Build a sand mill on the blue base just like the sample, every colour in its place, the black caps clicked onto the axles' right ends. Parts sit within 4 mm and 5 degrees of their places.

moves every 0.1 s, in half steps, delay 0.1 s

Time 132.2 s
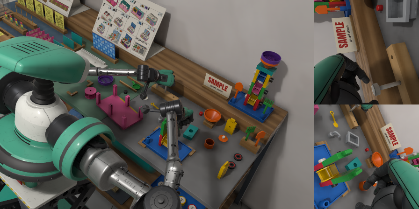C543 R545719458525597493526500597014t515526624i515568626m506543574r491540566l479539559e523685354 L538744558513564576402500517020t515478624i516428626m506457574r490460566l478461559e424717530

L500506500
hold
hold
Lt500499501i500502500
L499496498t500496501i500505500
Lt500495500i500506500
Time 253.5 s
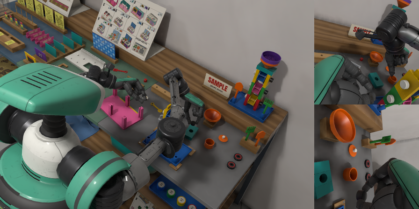C543 R566738489504587450600500509006t515531624i516562626m507544569r490541561l479540555e531694427 L509718494567550446437500422000t515463624i516444625m506456574r490460566l479461559e379724504

B498466500
B498473500
B499481499
B499489500
hold
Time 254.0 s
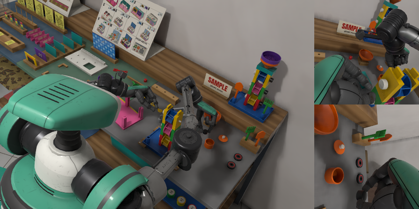C543 R577738478504587450600500509006t515531624i516562626m507544569r490541561l479540555e543694416 L520718484567550445437500423000t515463624i516444625m506456574r490460566l479461559e391724493

hold
hold
hold
hold
R492490491514494508500
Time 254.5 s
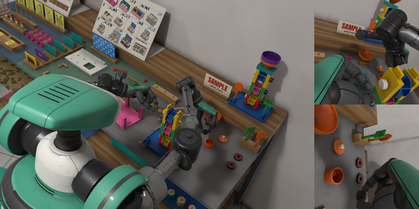C543 R577738479504586450600500509006t515531624i516562626m507544569r490541561l479540555e543694415 L520719484567550445437500422000t515463624i516444625m506456574r490460566l479461559e392724492

R484478482530488515500
R481466469544482523500
R479462461553478529500
R478458460556476531500
R479460461556476531500e556518368
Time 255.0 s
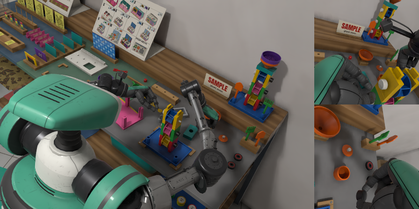C543 R572732474494598480596511525006t515531624i516562626m507544569r490541561l479540555e560695396 L520719484567550445437500423000t515463624i516444625m506456574r490460566l479461559e392724492

R480462463556478531500
R480464463556478531500
R478468464556476531500
R478472467556476531500
R475474471556476531500
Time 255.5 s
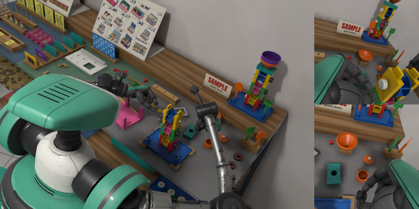C543 R566723466468592524584516552006t515531624i516562626m507544569r490541561l479540555e569701363 L520719484567550445437500423000t515463624i516444625m506456574r490460566l479461559e391724492

R471478475556476531500
R468482482558476530500
R465488488555476530500
R467494496548480525500e484500447
R473500502537486519500
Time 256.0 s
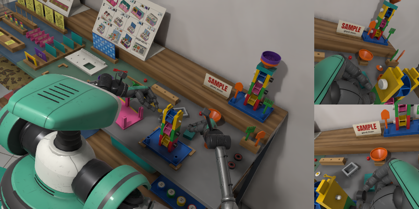C543 R556718462439561551567505574006t515531624i516562626m507544569r490541561l479540555e566704337 L520719484567550445437500423000t515463624i516444625m506456574r490460566l479461559e391724492

R483502503521492511500
R494500501508498505500
hold
hold
hold
hold
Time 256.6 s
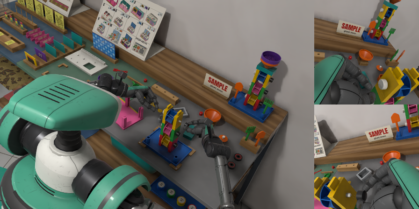C543 R554718463433550555564500577006t515531624i516562626m507544569r490541561l479540555e564705333 L520719484567550445437500422000t515463624i516444625m506456574r490460566l479461559e392724492

R501500502
R503498501
hold
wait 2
R493500504 L510498494
R486500508499500498500 L519496489500502500500
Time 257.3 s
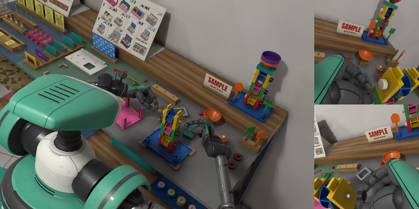C543 R554718463433550555564500577006t515531624i516562626m507544569r490541561l479540555e564705333 L520719484567550445437500422000t515463624i516444625m506456574r490460566l479461559e392724492

R482500509 L524496486498504501500
R485500509499502498500 L521498488
R486500508 L516498488
R486500508 L513498490
R488500507 L508500493
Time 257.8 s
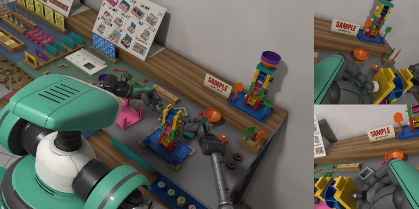C543 R550718466434551555564500577006t515531624i516562626m507544569r490541561l479540555e565706335 L525718481566550444435499424000t515463624i516444625m506456574r490460566l479461559e398726493

R489500509
hold
hold
hold
hold
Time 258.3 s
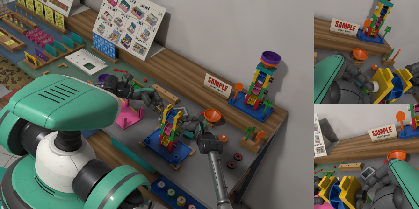C543 R548718467434551555564500577006t515532624i516562626m507544569r490541561l479540555e565707337 L526718481566550444436499424000t515463624i516444625m506456574r490460566l479461559e399727493

hold
L502498499
L505498497
hold
Li500499500
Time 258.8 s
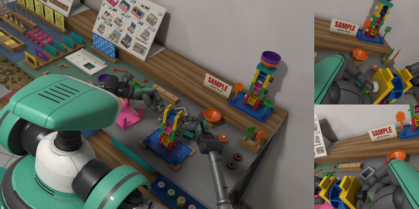C543 R549718467434551555564500577006t515532624i516562626m507544569r490541561l479540555e565707337 L526718481566550444436499424000t515463624i516444625m506456574r490460566l479461559e399727493

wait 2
Rt501503500i500496499
Rt500501500i500499500
Rt500499500i500501500 L502498499
Ri500502500
Rt500498500i500502500 Li499499501
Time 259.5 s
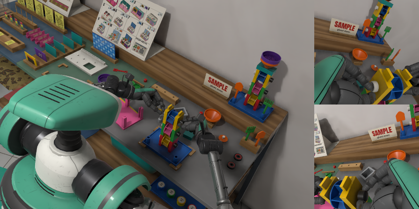C543 R548718467434551555564500577007t515531624i515563626m507544569r490541561l479540555e565707337 L526718480566550444436499424000t515463624i516444625m506456574r490460566l479461559e400727493

Rt500497500i500503500
Ri500504500
Ri500503500 Li500501499
hold
Rm500500502r500500502l500500501
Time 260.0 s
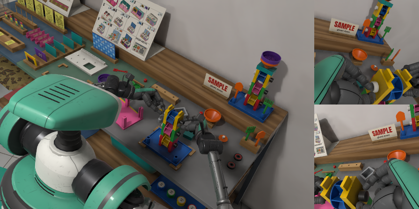C543 R548718467434551555564500577013t515528624i516567626m507544569r490541561l479540555e565707337 L526718480566550444435499424000t515463624i516443626m506456574r490460566l479461559e400727493

Rt500499500l500499502
Rm500499503r500500502l500499503
Rm500500502r500500502
Rm500500502r500500502l500500502
R502498496m500500502r500500502
R513498487m500500502
R520498479r500499501
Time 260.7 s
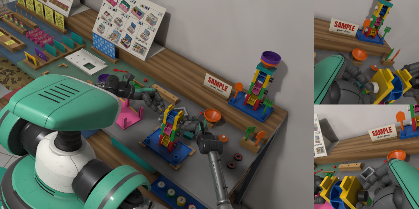C543 R549718467434551555564500577013t515527624i516568626m507543573r490541565l479539559e565706337 L526718480566550444436499424000t515463624i516444625m506456574r490460566l479461559e400727493

R510500470501498502500
R494498471504498502500
R485496479505498501500
R481498488504498502500
R485500498 L502500496
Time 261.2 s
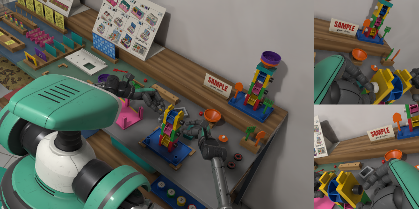C543 R550717461433549556564499577013t515527624i516568626m507543574r490540566l479539559e563703330 L526718480566550444435499424000t515463624i516444625m506456574r490460566l479461559e400727493

R489500504 L506500494
R489500509i499500499 L510500489
R485500509 L512500488i500498501
R483500510 L514500485
R480500510i500500501 L513500483499502498500i499495502
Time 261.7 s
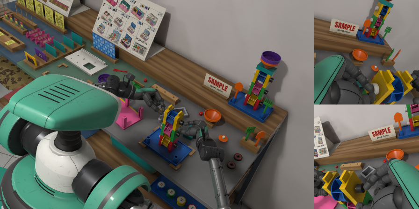C543 R548717461433549557564499577013t515527624i515567625m507543574r490540566l479539559e563703330 L527718480566550445436499423000t515463624i517447624m506456574r490460566l479461559e401727493

R480500510 Li499493503
Li499490504
R484502505 L507502489i498488504
R490502499i501496500 L501502495i498486504
R495502496i501495500 L497502499i498485504
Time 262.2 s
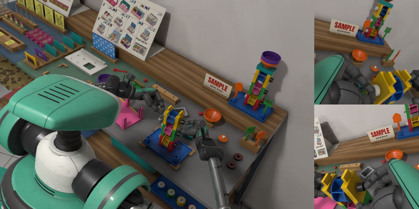C543 R548717461434549557565499576015t515527624i514571626m507543574r490540566l479539559e563703330 L527718480566550445436500423000t515464625i517450624m506456574r490460566l479461559e401727493

R501502495i501495500 L494500501
L495500503i499495500
Ri500500499 L497500502i500503499
Ri500502500 Li501507498
hold
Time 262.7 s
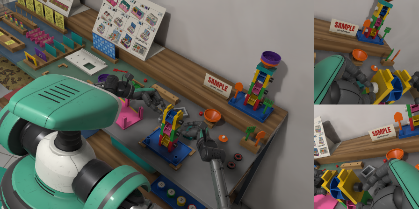C543 R548717460433548556563499577012t515527624i515565625m507543574r490540566l479539559e563703329 L526718481566550444435500424001t515463624i515438627m506456574r490460566l479461559e399727493

Li501504499
R503498498 L495496503
R514490489 L479488515501500502500
R522484482 L459480529508502505500
R514488485 L438476540517506513500
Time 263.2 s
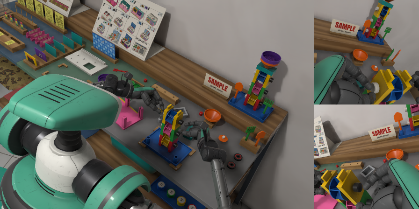C543 R550717459432548556563499578013t515527624i515567626m507543574r490540566l479539559e563702328 L524717482566550444435499424000t515463624i516443626m506456574r490460566l479461559e398726493

L420476546528510523500
L407482547536514529500
L401490546543516532500
L399494545545516536500
L397500541547518539500
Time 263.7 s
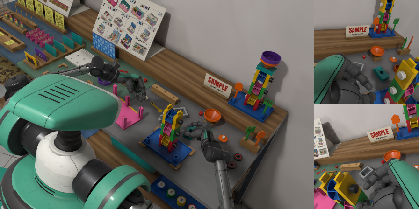C543 R551715457432548556563499577013t515527624i515567626m507543574r490540566l479539559e562701327 L503714493549575455429505430000t515463624i516443626m506456574r490460566l479461559e383712494

L397504539549518538500
L398508536549518538500
L398510536549516538500
L397512534547516539500
L397514534546516538500
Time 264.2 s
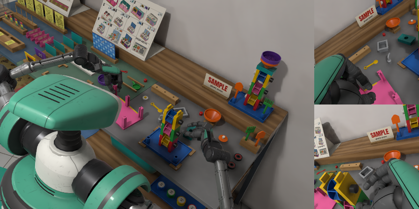C543 R551715457432548556563499578013t515527624i515567626m507543574r490540566l479539559e562701327 L476716505516598488417507444000t515463624i516443626m506456574r490460566l479461559e368699488

L403514533542516535500
L419510528534512529500
L441506522524508521500e469456456
L470502511e483480475
L490500503504502502500e495496491
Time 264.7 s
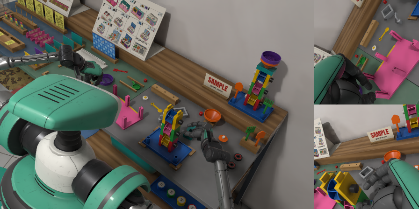C543 R551715457432548556563499578013t515527624i515567626m507543574r490540566l479539559e562701327 L453719514490597521410500456000t515463624i516443626m506456574r490460566l479461559e354682474

hold
hold
B501499500
B506494500
B516486500
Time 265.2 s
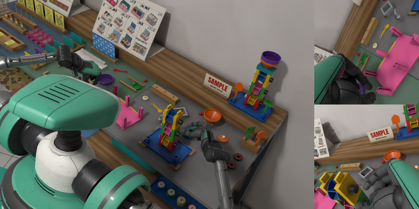C543 R552715457433548556563499577013t515527624i515567626m507543574r490540566l479539559e562701327 L452719514489597523410500457000t515463624i516443626m506456574r490460566l479461559e354682473

B525478499
L511502503 B530473499
B530472499
B526476499
B518484499
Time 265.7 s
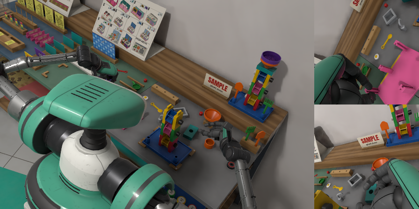C543 R571716460432548556563499577013t515527624i515567626m507543574r490540566l479539559e578701329 L471720517489597523410500457000t515463624i516443626m506456574r490460566l479461559e370682475

hold
hold
hold
hold
hold
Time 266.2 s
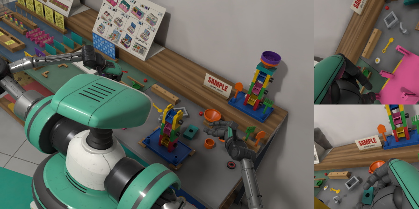C543 R573715460433548556563499577013t515527624i515567626m507543574r490540566l479539559e584701329 L474719517489597523410500457000t515463624i516443626m506456574r490460566l479461559e376682476

hold
R500498500
hold
hold
hold
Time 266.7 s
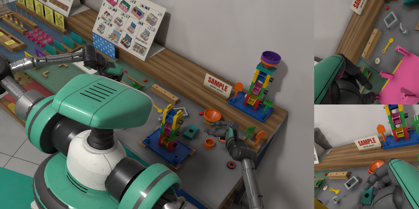C543 R574715460433548556563499577013t515527624i515567626m507543574r490540566l479539559e584701329 L474719517489597523410500457000t515463624i516443626m506456574r490460566l479461559e376682477

hold
Rt500498500i500503500m499500501
Rt500489502i500513502m499500513
Rt500476502i503525502m498516536
Rt501468499i506531498m498547546
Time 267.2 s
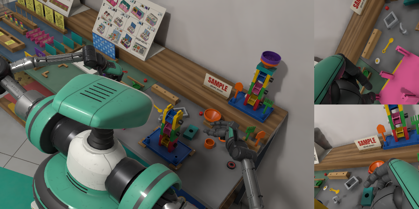C543 R574715460433548556563499577025t514520626i516577627m506542584r490540566l479539559e584701329 L475719517489597523410500457000t515463624i516443626m506456574r490460566l479461559e376682477

Rt501473496i506523496m499558533
Rt500484497i505513497m502540512
Rm502521501
hold
Rt500501500m501500500
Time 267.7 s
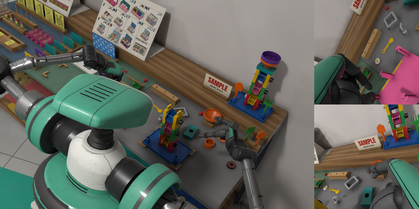C543 R574715460433548556563499577096t515488623i523606624m506604625r490540566l479539559e584701329 L475719517489597523410500457000t515463624i516443626m506456574r490460566l479461559e376682476

R513502506499496494500t500506501i500494501m500491500
R536504518493490485500t500511501i500489501m500488500
R562504533488484472500t500515501i500488500m500488500
R580504543484480463500t500514501i500488500m500488500
R589502547483476456500t500513500i500488500m500488500
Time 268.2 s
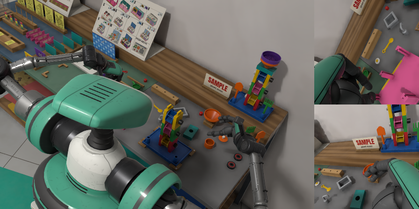C543 R585717465437563545555494584071t515504624i523591625m506589625r490540566l479539559e588707341 L475719517489597523410500457000t515463624i516443626m506456574r490460566l479461559e376682476

R590502548482474455500t500512500i500487500m500488500
R590502548481474453500t500511500i501488500m500488500
R590506548482474450500t500510500i501488500m500488500e509476611
R587510548482472450500t500509500i500489500m500495500e501464609
R587516548481472449500t500508500i500495500m500495500
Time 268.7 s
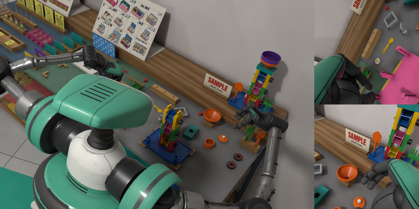C543 R607719476458588523532491594037t515520625i524573625m506571626r490540566l479539559e591706364 L475719517489597523410500457000t515463624i516443626m506456574r490460566l479461559e376682477

R581526545481472449500t500503500i500497500
R576540541482474450500t501500500i500499500m500499500
R562546533485478455500t501504499i499496499m500498499r500500499l500500499
R544544523489484467500t500502500i500499500m500499500r499500500l500499500
R523532512494492478500t500504499i500499500m500498499l501500500
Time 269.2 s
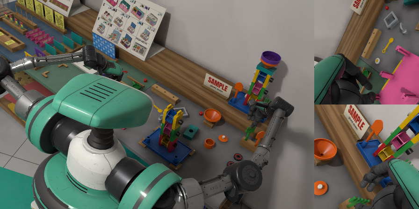C543 R627728485494600502507499600026t515526624i523566625m506568625r490540565l478539559e586698391 L475720518489597523410500457000t515463624i516443626m506456574r490460566l479461559e376682477

R512514504i500499500m500498500r500501498l501500498
Rt500499500i500501500m500500501r500500501l500500501
R500498500500500500500m500501501l500500501
Rm500501500
R500500500
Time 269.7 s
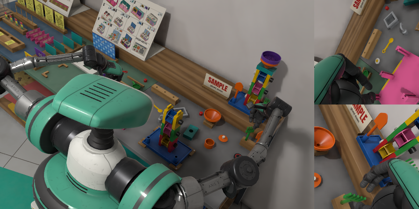C543 R629731486500600500505500600026t515527624i524567625m506567626r490540566l479539559e584697394 L475719517489597523410500457000t515463624i516443626m506456574r490460566l479461559e376682476

hold
hold
R498510501
R497526502502498499500
R498538501
R500542500
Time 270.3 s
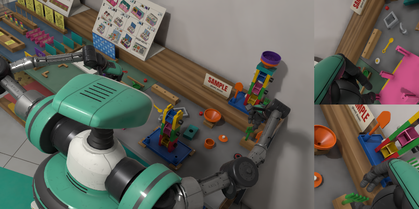C543 R629734487500600500504500600026t515526624i524568625m506567625r490540566l479539560e584699394 L474719517489597523410500457000t515463624i516443626m506456574r490460566l479461559e376682476

R500536500
R497530499
R499516498
hold
R500500500
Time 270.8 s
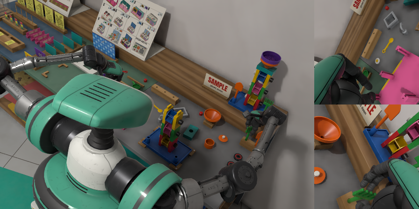C543 R629741487500600500504500600026t515526624i524568625m506567625r490540566l479539560e584703393 L475719517489597523410500457000t515463624i516443626m506456574r490460566l479461559e376682476

hold
Rm500499500
Rt500504500i500496500m500495500
hold
Rt500504500i500495500m500495500
Rt500503500i500495500m500495500
Rt500503500i500495500m500495500
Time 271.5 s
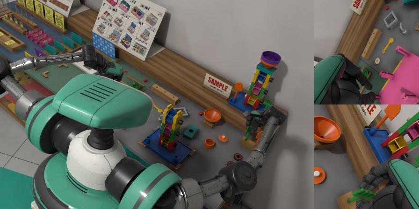C543 R629742487500600500504500600017t515530624i524563625m506562625r490540566l479539560e584703393 L475719517489597523410500457000t515463624i516443626m506456574r490460566l479461559e376682476

Rt500503500i500495500m500495500
Rt500504500i500495500m500495500
Rt500504500i500495500m500495500
Rt500504500i500495500m500495500
Rt499500500i500496500m500499500
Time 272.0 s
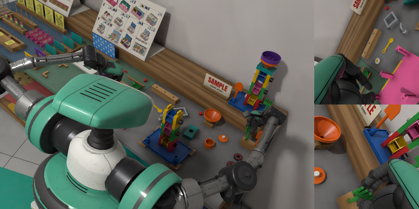C543 R629741487500600500504500600005t515535624i524555626m506554626r490540566l479539560e584703393 L475719517489597523410500457000t515463624i516443626m506456574r490460566l479461559e376682476

R499500498t500507498i499497499m500497498r500501499l500500499
Rt501514495i498495497m500494496r500500497l500500497
Rt502518493i498494496m499492495l501500497
Rt502517494r500500497
Ri498492497m499492496r500500497l501501498
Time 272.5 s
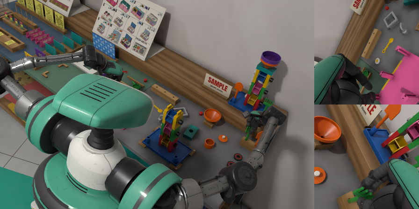C543 R629742487500600500504500600002t515537624i523554625m506553625r490540563l479539557e584703393 L475719517489597523410500457000t515463624i516443626m506456574r490460566l479461559e376682476

Rr500500497l501501498
Rr500500497l500500498
Rr500501497l500500498
hold
R500486500r500501498l500501498
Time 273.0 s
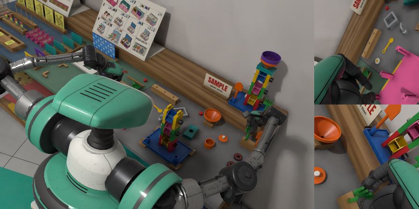C543 R629742487500600500504500600002t515536624i523554625m506553625r490540559l479540554e584703393 L475719517489597523410500457000t515463624i516443626m506456574r490460566l479461559e376682476

R500464500
R498448501
R497442499r500501498l500501499
R480444486500504500500e516482469
R455452469500508500500
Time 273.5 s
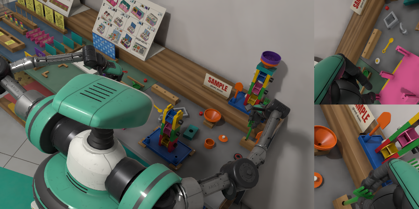C543 R628731487500600501504499600002t515536624i523554625m506553625r490542557l478541552e584699394 L475719517489597523410500457000t515463624i516443626m506456574r490460566l479461559e376682476

R433460451500512500500r499502499
R418464445498516501500
R409468445498518501500
R403472448498518501500
R402476450498518501500e507492435
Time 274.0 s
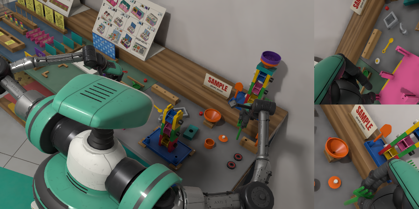C543 R607721473501600501518499598002t515536624i523554625m506553625r489543556l478542551e591700370 L475719517489597523410500457000t515463624i516443626m506456574r490460566l479461559e376682476

R400480451499518503500e505488446
R398484454499520503500
R397488457498520501500
R395492458498520501500
R396494460498522501500
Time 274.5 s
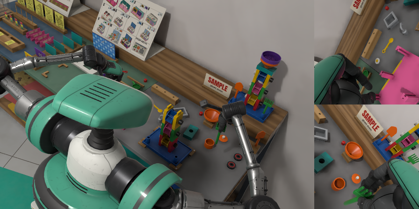C543 R580718461501600501535499594002t515536624i523554625m506553625r489543556l478542551e592698360 L475719517489597523410500457000t515463624i516443626m506456574r490460566l479461559e376682477

R396498463498524501500
R393504466498524501500
R393516474498526501500e500496547
R395528481498528501500e497498565
R417536494498526501500
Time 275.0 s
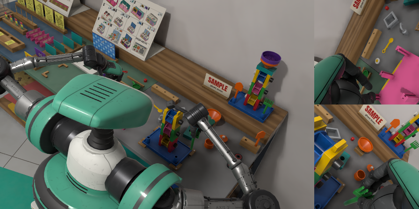C543 R556720454500600500553499585002t515536624i523554625m506553625r489543556l478542551e592697365 L475719517489597523410500457000t515463624i516443626m506456574r490460566l479461559e376682477

R449542508498522501500
R475534513498514501500
hold
R498502501
hold
